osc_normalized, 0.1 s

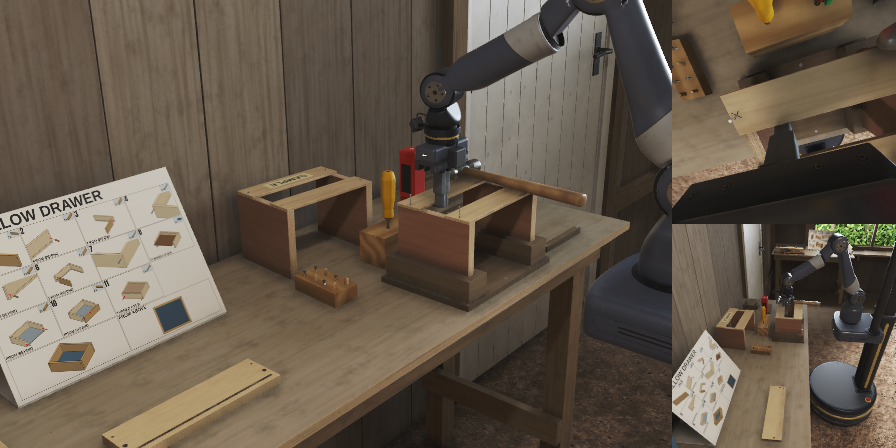R 499 108 171, 0 -1 -100, 0 -100 1, 0. Base. Camera -401 1343 714, 65 -67 -36, -73 -68 -3

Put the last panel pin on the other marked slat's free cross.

[-0.009, 0.000, 0.018, 0.000, 0.000, 0.000, 1.00, 0.000, 0.000, 0.000]
